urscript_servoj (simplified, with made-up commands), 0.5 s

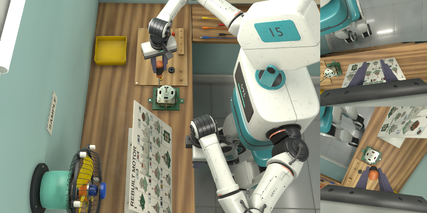R joints 100 56 -83 112 -79 102 -41, 410 -248 229, 0 1 -100, 99 16 0, 31. L joints 109 47 -79 121 -66 104 -111, 339 177 283, 0 0 -100, 16 99 0, 51. Torso joints 371. Base. Camera 526 628 1578, -6 -46 -89, -99 14 -1
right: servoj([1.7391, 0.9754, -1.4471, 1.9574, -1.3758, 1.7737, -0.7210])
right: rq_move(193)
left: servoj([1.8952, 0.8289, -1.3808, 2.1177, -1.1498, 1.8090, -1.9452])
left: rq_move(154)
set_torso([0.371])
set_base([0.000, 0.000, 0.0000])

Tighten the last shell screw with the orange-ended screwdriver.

right: servoj([1.6936, 0.9853, -1.3977, 1.9764, -1.3943, 1.8007, -1.8380])
right: rq_move(211)
left: servoj([1.8960, 0.8290, -1.3803, 2.1180, -1.1485, 1.8095, -1.9444])
